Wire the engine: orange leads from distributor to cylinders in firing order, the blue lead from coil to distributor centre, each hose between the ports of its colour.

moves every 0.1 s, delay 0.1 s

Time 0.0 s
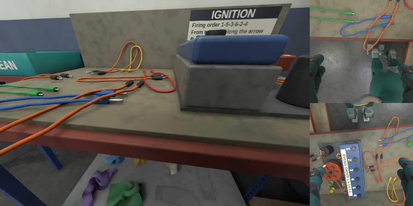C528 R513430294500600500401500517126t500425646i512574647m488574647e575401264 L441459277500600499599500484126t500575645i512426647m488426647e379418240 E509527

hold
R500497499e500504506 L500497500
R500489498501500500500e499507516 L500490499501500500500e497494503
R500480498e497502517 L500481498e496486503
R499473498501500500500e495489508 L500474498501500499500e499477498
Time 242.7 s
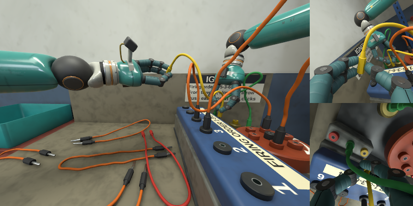C514 R560529340477596485552499415000t500496643i512505645m488515647e605467281 L507499335588497546539559429008t500513645i512489647m488487646e395498265 E496513

R499509501497499495500
R498511501497499496500
R499511501497499498500
R501510500
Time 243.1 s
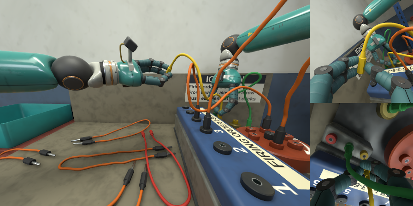C514 R560532340482597481553493416000t500496643i512505645m488515647e602469283 L507499335588497547539559429008t500513645i512488647m488487646e395498265 E496513

R500509500500500499500
R499508500i500506503
R499510500t500513493i500510504m500487495
R500509500t500514493i500514505
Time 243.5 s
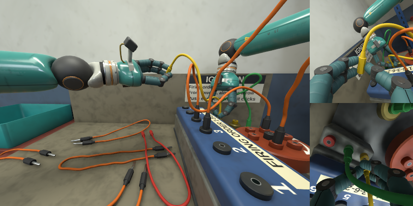C514 R560535340483597481553492416000t500496643i512505645m488515647e600470284 L507499335588497546539559429008t500513645i512488647m488487646e395498265 E496513

Ri500516505
Ri500517505m500483494
Ri500516505m500480493
hold
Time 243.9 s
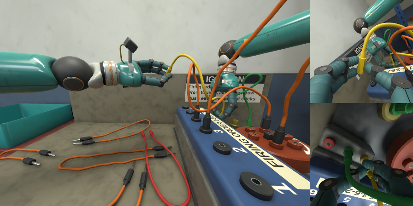C514 R560535340484597481553492416000t500502641i512510646m488519649e600470284 L507499335588497546539559429008t500513645i512489647m488487646e395498265 E496513

hold
hold
hold
R498503498t500508495i500508502
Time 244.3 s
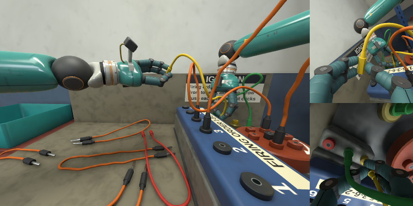C514 R560536340484597481553492416000t500504639i512512647m488520649e600470284 L507499335588497547539559429008t500513645i512489647m488487646e395498265 E496513

Rt500489506i500494500m500487497
R499503497500500502500
R499503497501500503500
R500503497502501502500i500496500m500494497
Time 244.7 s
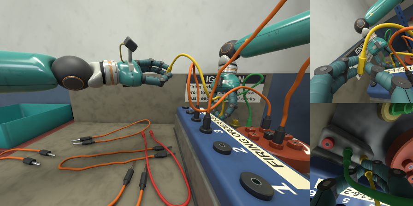C514 R560536340483597481553493416000t500495644i512506646m488516649e601470284 L507499335588497546539559429008t500513645i512489647m488487646e395498265 E496513

R500502498502501502500i500497501
R501502498502501502500i500497501
R501501498502501502500i500497501
R501501497502501502500t500510495i500495497m500490496
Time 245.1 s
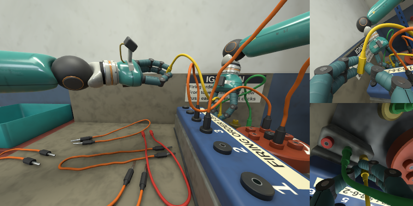C514 R560536339481597485552497415000t500491646i512502646m488515647e604470282 L507499335588497546539559429008t500513645i512489647m488487646e395498265 E496513

R501501497502500502500t500522488i500487492m500480492
Rt500532479i500479486m500472486
Rt500527483i500484490m500474488
Rt500522487i500488493m500477490
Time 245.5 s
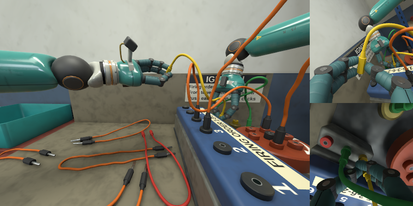C514 R560536339479597487552500415000t500496644i512497643m488514647e606470280 L507499335588497546539559429008t500513645i512489647m488487646e395498265 E496513

Rt500523485i500486492m500475488
Rt500521488i500489494m500477490
Rt500524485i500486492m500475488
R501500500t500531476i500480486m500468482
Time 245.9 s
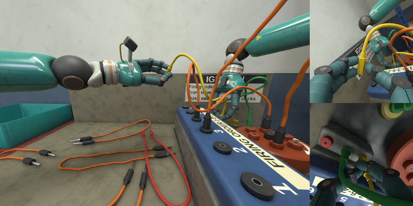C514 R560536339479597487552500415000t500496644i512497644m488514647e606470280 L507499335588497546539559429008t500513645i512489647m488487646e395498265 E496513

R501501501t500534474i500477485m500466481
R500501502t500533473i500478484
R500500503t500532475m500466481
R500502502t500528477i500482487
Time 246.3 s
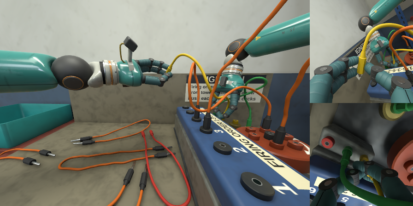C514 R560536339479597487552500415000t500501641i512493641m488509645e606470280 L507499335588497547539559429008t500513645i512489647m488487646e395498265 E496513

R501503501m500472484
R501504501
hold
hold
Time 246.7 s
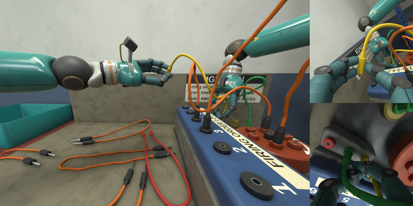C514 R560536340479597487552500415000t500501641i512493641m488508645e605471281 L507499335588497546539559429008t500513645i512489647m488487646e395498265 E496513

hold
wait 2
R501503501501501500500t500526480i500484489m500475485
R500503502t500524482i500485491m500476487
R500503502501501501500t500523483i500486491m500477488
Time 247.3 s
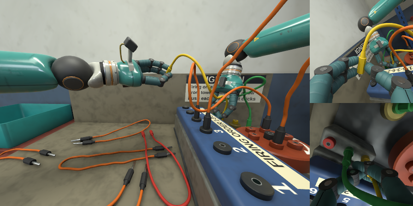C514 R560536340479597487552500414000t500501641i512493641m488508645e606471281 L507499335588497546539559429008t500513645i512489647m488487646e395498265 E496513

R499503503502501501500t500523484i500487492
R499504503502501501500m500478489e502498499
R499504503t500522485m500479489
R500503503501500501500t500521485i500487492
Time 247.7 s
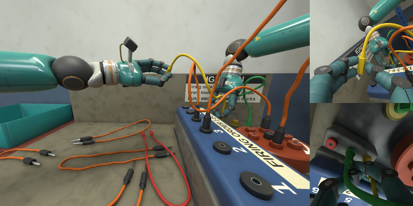C514 R560536341477597490550503414000t500501641i512493641m488507645e606470281 L507499335588497546539559429008t500513645i512489647m488487646e395498266 E496513

R500503502
hold
hold
R500504502
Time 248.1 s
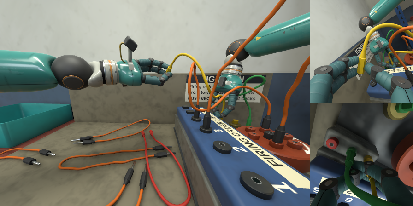C514 R560536341477597490550503414000t500501641i512493641m488507645e606470281 L507499335588497547539559429008t500513645i512489647m488487646e395498266 E496513

R500505502i500488492
R500506501
R500507501
R500507502
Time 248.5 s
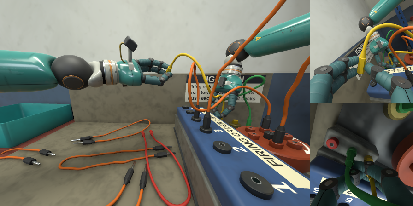C514 R560536341477597490550504414000t500502641i512493641m488507645e606470281 L507499335588497547539559429008t500513645i512489647m488487646e395498266 E496513

R500508502
R500508501
Rt500520486m500480490
hold
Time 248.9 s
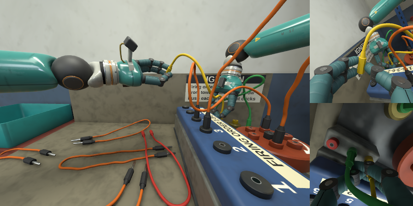C514 R560537341477597490550504414000t500502641i512493641m488507644e606470281 L507499335588497547539559429008t500513645i512489647m488487646e395498266 E496513

R500507501
hold
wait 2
L501500502
hold
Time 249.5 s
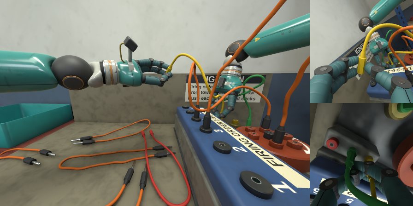C514 R560537341477597490550504414000t500502641i512493641m488507644e606470281 L507499335588497547539559429008t500513645i512489647m488487646e395498266 E496513

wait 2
R500508501
R500509501
R500510501
R501511501
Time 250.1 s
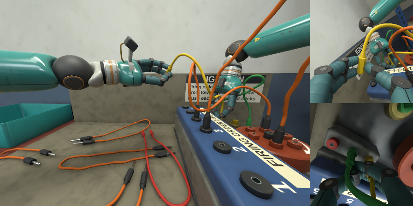C514 R559537342477597490550504414000t500502641i512493641m488507644e606470281 L508499335588497546539559429008t500513645i512489647m488487646e395498266 E496513

R501512500
R501513500
hold
Ri500488493
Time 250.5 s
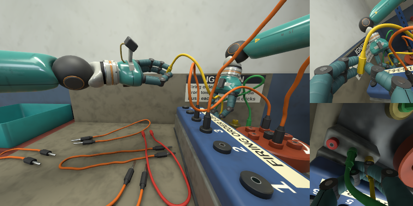C514 R559537342476597491550504414000t500502641i512493641m488507644e606471281 L508499335588497546539559429008t500513645i512489647m488487646e395498266 E496513

hold
hold
R501513500
R502515500
R502516500
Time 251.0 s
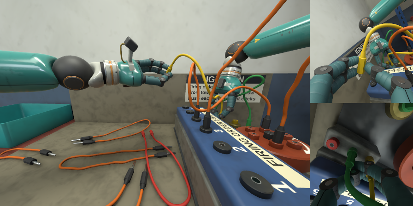C514 R559538342476597491550504414000t500502641i512493641m488506644e606471281 L508499335588497547539559429008t500513645i512489647m488487646e395498266 E496513

R502517500
R502518499
R503518499
hold
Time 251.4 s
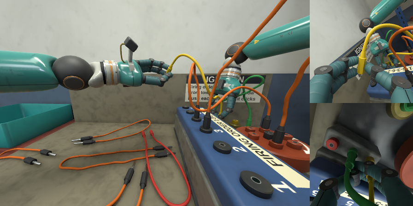C514 R559539342476597491550504414000t500502641i512493641m488505644e606471281 L507499335588497547539559429008t500513645i512489647m488487646e395498266 E496513

hold
hold
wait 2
L501501501500500500500
R503508500
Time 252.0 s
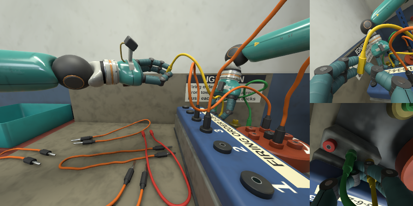C514 R559540341476597491550504414000t500502641i512493641m488505644e606472281 L507498335588497547539559429008t500513645i512489647m488487646e395498266 E496513

R502507500
R502505501
R502503501
R501502500
hold
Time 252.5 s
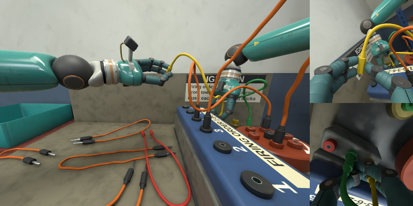C514 R559540341477597490550504414000t500502641i512493641m488505644e606471281 L508498335588497547539559430008t500513645i512489647m488487646e395498266 E496513

Rt500520486
R502503501
hold
hold
hold
